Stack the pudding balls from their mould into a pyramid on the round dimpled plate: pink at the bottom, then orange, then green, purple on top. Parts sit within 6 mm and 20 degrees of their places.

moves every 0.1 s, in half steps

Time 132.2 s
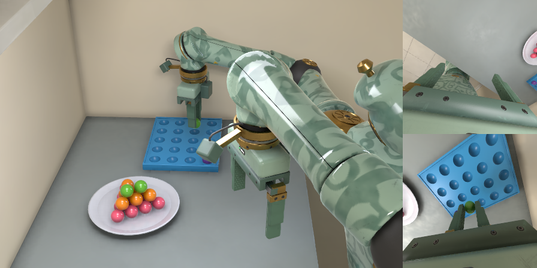C532 R493680549500600500538500592024e563649552 L520635409501600501465500594110e553594346

R442476416500532500500e432490493
R442476416498532501500e430486490
R444476415498532501500e426490488
R444476415498532501500e427484482
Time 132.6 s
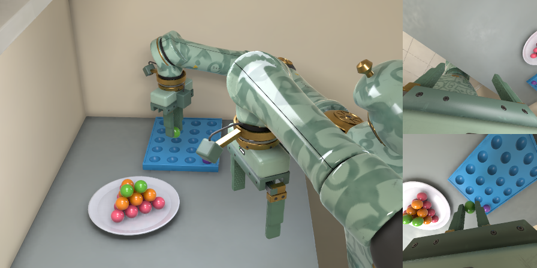C532 R480675530500600500559500581024e547647550 L520634409501600501465500594110e553594346

R444480415500532500500e426476478
R444486415500532500500
R441494414499532503500
R442500416499530503500e436468464 Le500500500
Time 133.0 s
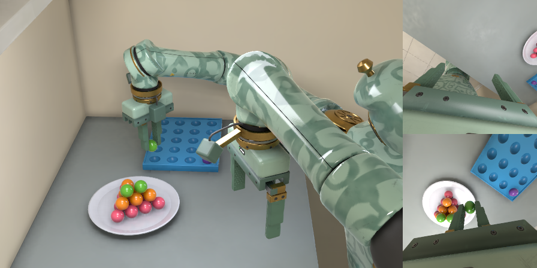C532 R468674511501600500577499564024e531642543 L520635409501600501465500594110e553594346

R446506418498530501500
R449508426499530503500
R460512442498528501500
R474508462498522501500
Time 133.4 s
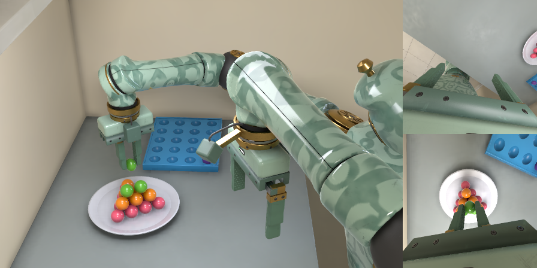C532 R458675496501600500589499546024e519635534 L520635409501600501465500594110e553594346

R489504484499512503500
hold
hold
hold
hold
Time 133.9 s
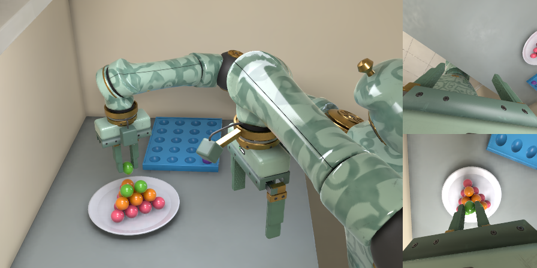C532 R457676495500600500590500544024e517635533 L520634409501600501465500594110e553594346

hold
hold
R503498501
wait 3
R502516499499502498500
R503534498
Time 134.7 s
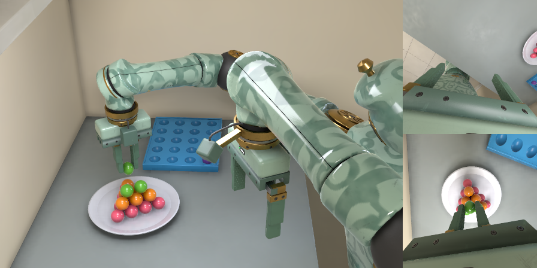C532 R457677495500600500590500543024e517635533 L520634409501600501465500594110e553594346

R503538501e505502507
R503530501
R502520499
R502512499500500500512
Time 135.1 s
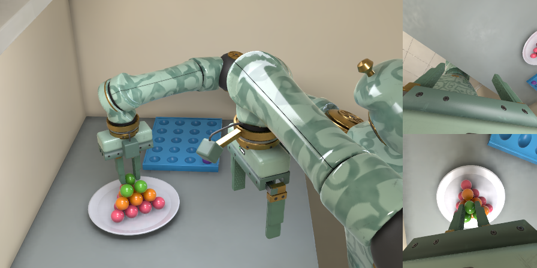C532 R458684495501600500590500543024e518636534 L520634409501600501465500594110e553594346

hold
R500500500
hold
hold
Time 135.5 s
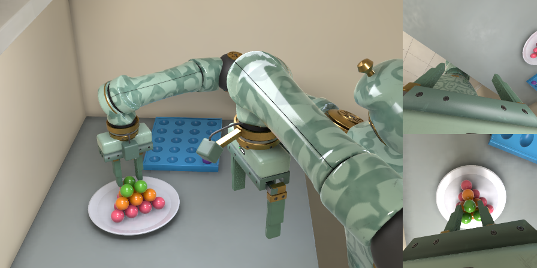C532 R457685495501600500590500543036e518636534 L520634409501600501465500594110e553594346

hold
R503480501
R505462504
R525454519501496502500
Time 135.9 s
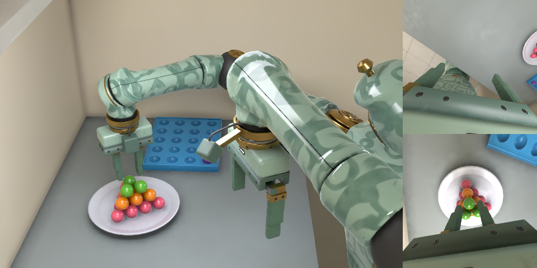C532 R458680496500600500590500543036e518635534 L520634409501600501465500594110e553594346

R549458539501490502500
R567486556500488500500
R579516565499488498500
R584530569501488497500
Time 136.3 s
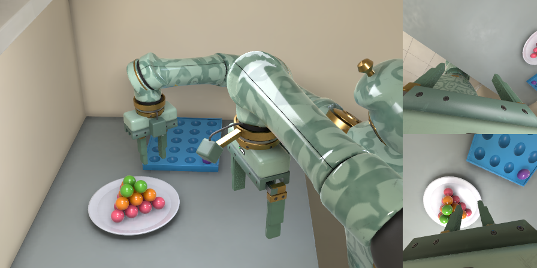C532 R473679508500600499586501551036e531641543 L520635409501600501465500594110e553594346

R586534569502488499500
R585534568502488499500e591564530
R585532568499488498500e595548522
R585528568501490497500e602532518
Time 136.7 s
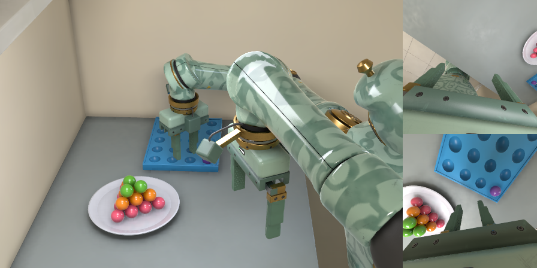C532 R491686523499600499581501558036e551655550 L520635409501600501465500594110e553594346

R580522564502490499500e596524509
R564516551502490499500e572520502
R543510534501490497500e549510500
R521506517
